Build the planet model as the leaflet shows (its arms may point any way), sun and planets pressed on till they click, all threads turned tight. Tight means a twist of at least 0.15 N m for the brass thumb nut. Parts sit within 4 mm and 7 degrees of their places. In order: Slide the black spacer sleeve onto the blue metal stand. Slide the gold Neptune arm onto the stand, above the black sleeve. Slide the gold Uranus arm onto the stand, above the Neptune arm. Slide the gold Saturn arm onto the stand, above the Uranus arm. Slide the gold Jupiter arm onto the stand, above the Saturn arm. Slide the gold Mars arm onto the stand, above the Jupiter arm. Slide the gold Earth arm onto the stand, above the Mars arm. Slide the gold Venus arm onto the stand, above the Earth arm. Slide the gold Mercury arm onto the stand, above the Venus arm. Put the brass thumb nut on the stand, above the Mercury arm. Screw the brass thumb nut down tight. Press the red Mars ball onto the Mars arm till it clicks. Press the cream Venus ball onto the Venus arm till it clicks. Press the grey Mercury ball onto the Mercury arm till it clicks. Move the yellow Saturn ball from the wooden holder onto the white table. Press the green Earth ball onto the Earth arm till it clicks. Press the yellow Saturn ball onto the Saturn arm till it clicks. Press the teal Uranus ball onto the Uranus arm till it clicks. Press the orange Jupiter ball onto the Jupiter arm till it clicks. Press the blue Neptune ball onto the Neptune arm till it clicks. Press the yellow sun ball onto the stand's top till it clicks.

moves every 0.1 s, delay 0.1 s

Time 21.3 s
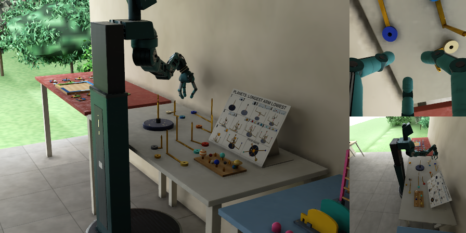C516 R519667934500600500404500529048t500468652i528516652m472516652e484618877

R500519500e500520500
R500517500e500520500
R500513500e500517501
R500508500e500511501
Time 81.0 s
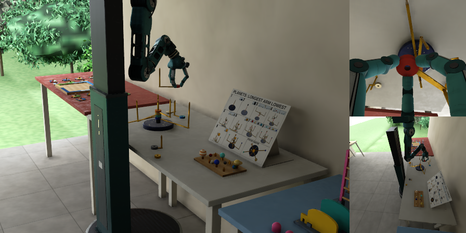C516 R497627846501600499401501484028t500477650i519511650m481511650e457600790

R454501531501492501500
R458505529500493501500
R463510524500494501500
R475514516501496501500
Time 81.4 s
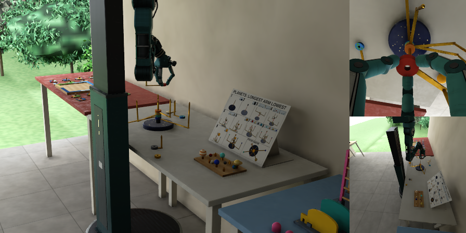C516 R480629858501600499404501473028t500477650i519511650m481511650e462601794

R486515509501498501500
R494510504
hold
hold
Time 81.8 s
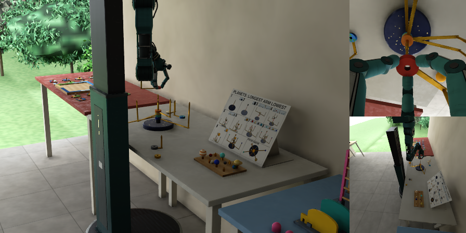C516 R476633860501600500404500471028t500477650i519511650m481511650e462601794

hold
R501510501
R502521500500500501500
R501527499
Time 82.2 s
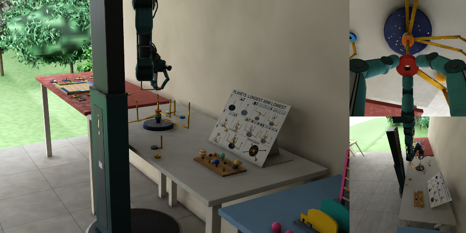C516 R477638860500600500404500471028t500477650i519511650m481511650e462601793

R500529500
R500530500
R500531500
R500531500
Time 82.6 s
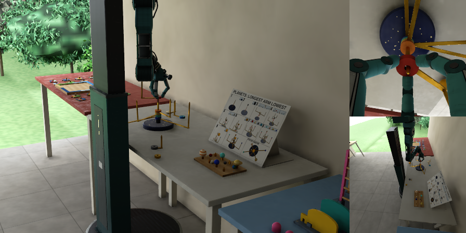C516 R477651860499600500404499471028t500477650i519511650m481511650e462600790

R500530500
R500526500
R501521500
R501517500
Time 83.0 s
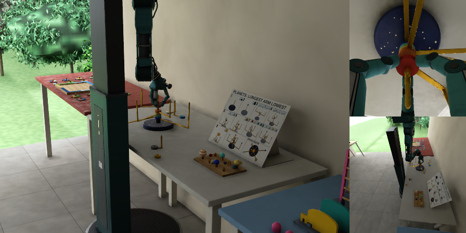C516 R476662860499600500404499471028t500477650i519511650m481511650e462600790

R501513499
R501507499
hold
hold
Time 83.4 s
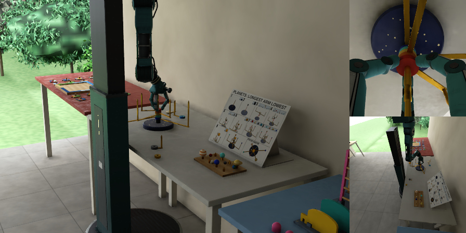C516 R476666860500600500404500471028t500477650i519511650m481511650e462600790

R500500500
hold
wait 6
Ri469482478m531481478
Rt500514494i484490492m516490492
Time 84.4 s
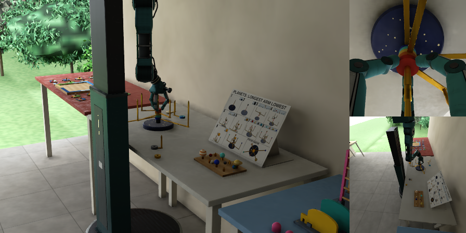C516 R476666860500600500404500471028t500477650i519511650m481511650e462600790

Rt500499500i499500500m501500500
Ri501500500m499500500
Rt500499500i501501500m499501500
Rt500499500m499501500
Rt500497500i502501500m498501500
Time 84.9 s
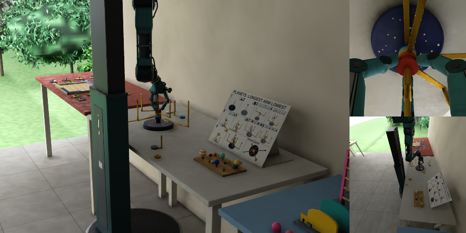C516 R476665860500600500404500471033t500475651i521512651m478513650e462600790

hold
hold
Rt500498500i503502500m498501500
Rt500497501i504502501m497502501
R500495500t500497501i504502501m496502501
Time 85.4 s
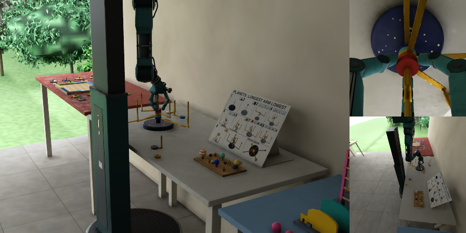C516 R476666860500600500404500471039t500472651i524514651m476514650e462600790

R501486500t500497501m497502501
R501475500500500499500t500498501i502501501m498501501
R500464500
R501455500500499500500
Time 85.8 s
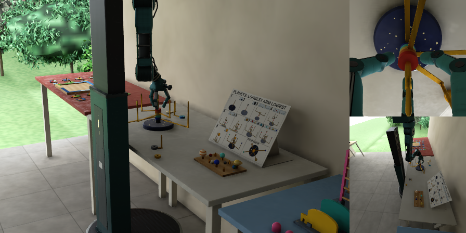C516 R477658860500600500404500471046t500468652i527516652m473516652e463600789

R502450501
R513460505499497500500
R531479510499493500500
R544498514499489500500
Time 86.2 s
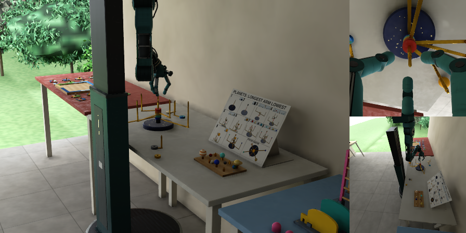C516 R480640861500600500405500468047t500468652i528516652m472516652e461601793

R549510516500487500500
R547516518500486499500
R545518522501485499500
R535519531501484499500
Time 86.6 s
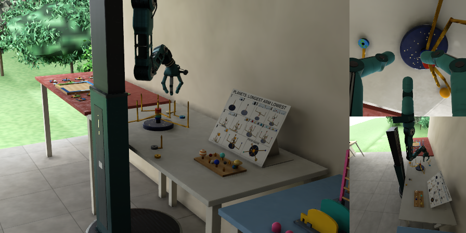C516 R501644868500600499413499450047t500468652i528516652m472516652e462601802

R522519542501483499500
R511518549501484499500
R506518551501485500500
R504519547501487500500
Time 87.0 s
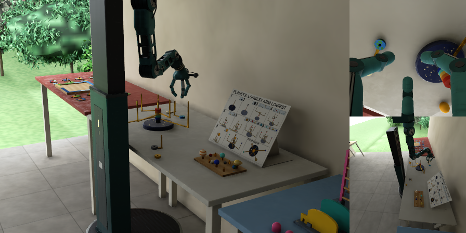C516 R510652886500600499427500431047t500468652i528516652m472516652e470599817

R503522540501490500500
R501522528501493500500
R500520516501495500500
R499514506
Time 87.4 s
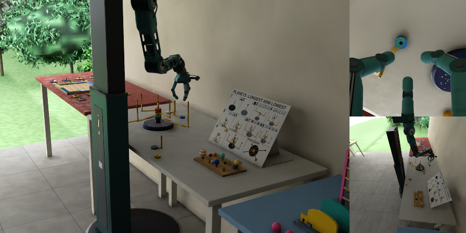C516 R512661901500600499437499422047t500468652i528516652m472516652e474596828

R499507501
R499502500
hold
hold
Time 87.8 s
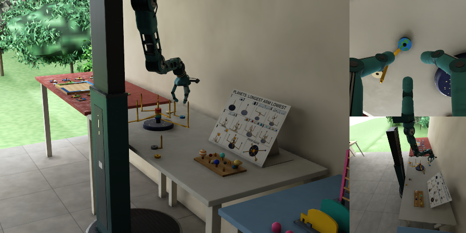C516 R511664902500600500438500421047t500468652i528516652m472516652e474596828

R500503500
R500509500e500509500
R500517500e500518500
R500524499e500523500
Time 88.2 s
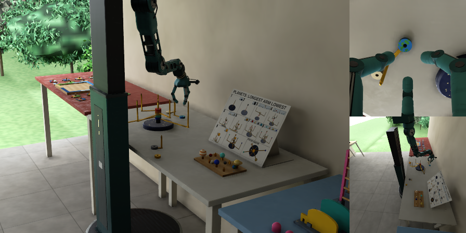C516 R511668902500600500438500421047t500468652i528516652m472516652e474599828

R500526500e500522500
R500525500e500521500
R500520500e500521500
R500511500e499520499
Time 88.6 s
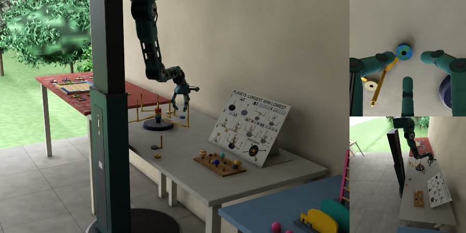C516 R511677901500600500438500421047t500468652i528516652m472516652e474606828

hold
hold
R500500500
hold
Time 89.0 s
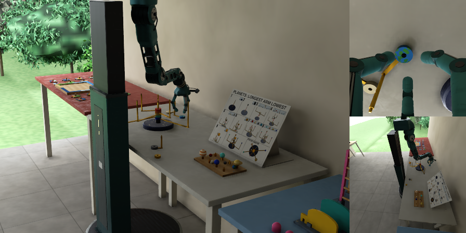C516 R511679901500600500438500421047t500468652i528516652m472516652e474611828

hold
R501507503
R502514506
R501517505
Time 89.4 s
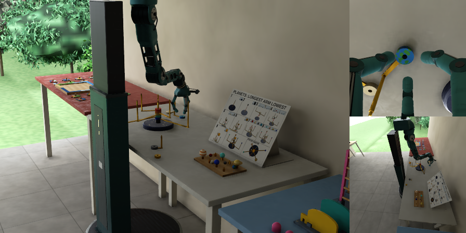C516 R512682903500600500438500421047t500468652i528516652m472516652e475611830

R500517503
R500516500
R500512500
R500506500
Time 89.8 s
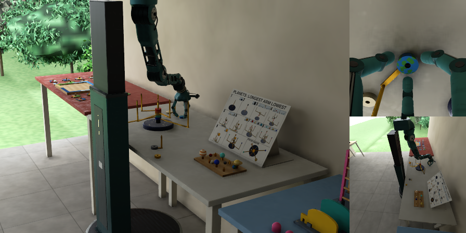C516 R512688903500600500438500421047t500468652i528516652m472516652e476609832

R500502500
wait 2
Rt500506500i495497500m504498500
Rt500510500i491495500m509495500
Rt500512496i485491494m514492495
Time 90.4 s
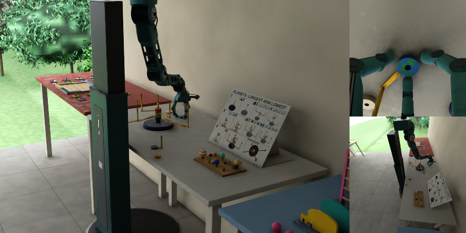C516 R512689903500600500438500421046t500469652i527516652m473516652e476609833

Rt500523489i471483483m529483484
Rt500531482i463479472m537479472
Ri465480475m535479474
R500495500t500529484i465480475
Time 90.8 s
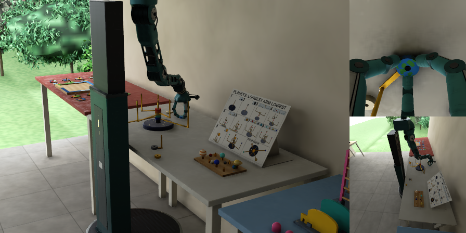C516 R512689903500600500438500421028t500478651i519511650m480511651e476609833

R500488500
R500478500
R500468500
R500459500
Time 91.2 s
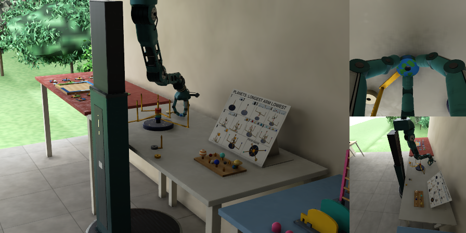C516 R512684903500600500438500421028t500478651i519511651m480511651e475610831

R500454500
R501450500
R501450500
R500452501
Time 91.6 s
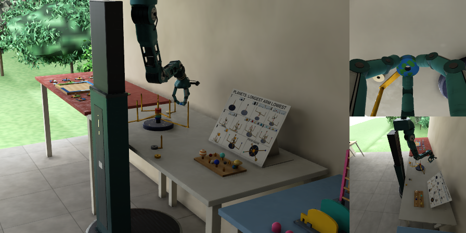C516 R512662903500600500438501421028t500478651i519511651m480511651e474611829

R500457501
R500465501
R500476500
R501485500
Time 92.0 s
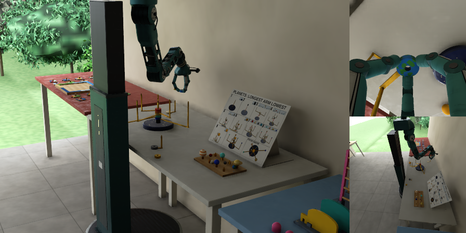C516 R512645903500600500438501421028t500478651i519511651m480511651e476609833

hold
hold
R500500500
hold
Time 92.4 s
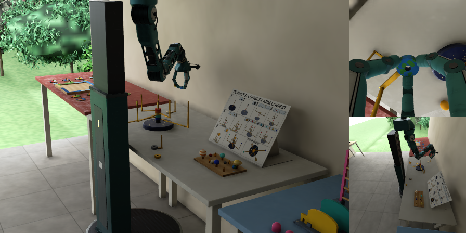C516 R512643903500600500438500421028t500478651i519511651m480511651e476609833

B497500501
B486500505
B472500510
B458499515
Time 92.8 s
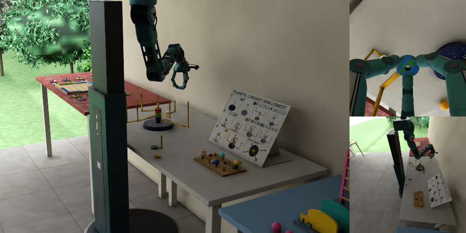C516 R507644902499600500439499420028t500478651i519511651m480511651e471609831

B448499519
B441499521
R498499499 B440499521
B443499521
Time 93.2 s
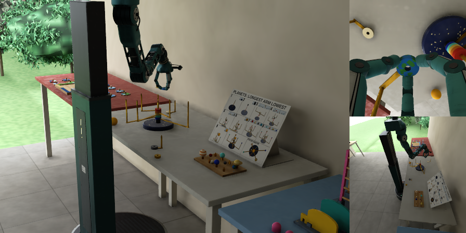C516 R481643894500600500444500417028t500478651i519511651m480511651e454609823

B450499518
B459499515
B473500509
B489500503
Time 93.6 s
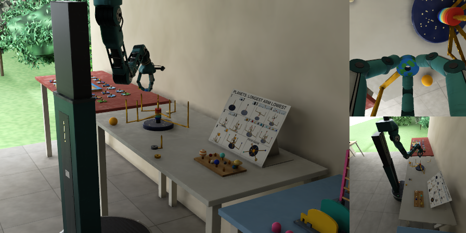C516 R458643885500600500448500414028t500478651i519511651m480511651e433609812

B505500501
B522500501
B538500501
B549500501
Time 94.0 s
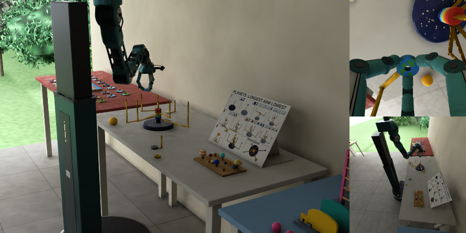C516 R462642888501600500448501414028t500478651i519511651m480511651e433609813

B555500501
B555500500
B549500500
B538500500
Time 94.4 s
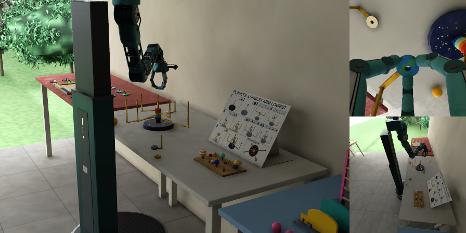C516 R481643902500600500448500414028t500478651i519511651m480511651e452609826

B523500500
B505500499
B487500493
B471500483
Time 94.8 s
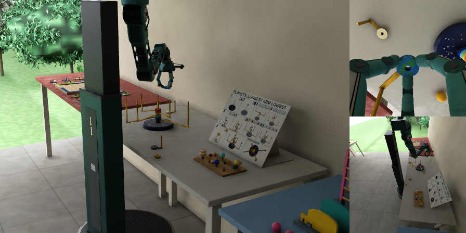C516 R487644906500600499448499415028t500478651i519511651m480511651e459609831

B457501474
R498498497 B449501470
R499498498m535479474 B448501470
B454501473
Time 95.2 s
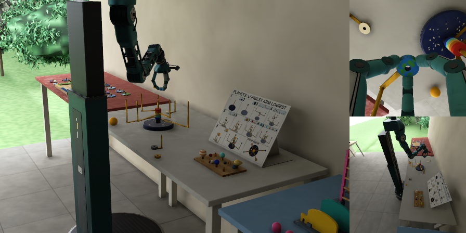C516 R480643891500600500442500418028t500478651i519511651m480511651e450609822

B466501479
B481501489
hold
hold
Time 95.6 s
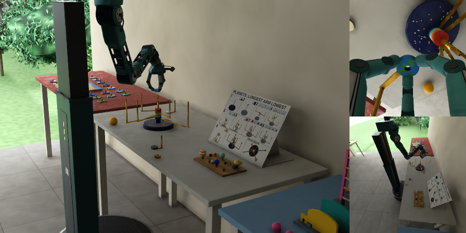C516 R475642881501600500438501422028t500478651i519511651m480511651e439609812

hold
R499500500
hold
hold
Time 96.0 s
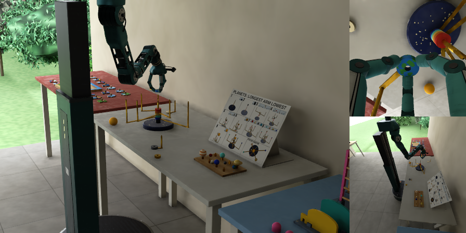C516 R475643882500600500438500422028t500478651i519511651m480511651e439609812

hold
hold
hold
R500499500m535479473 B500500500
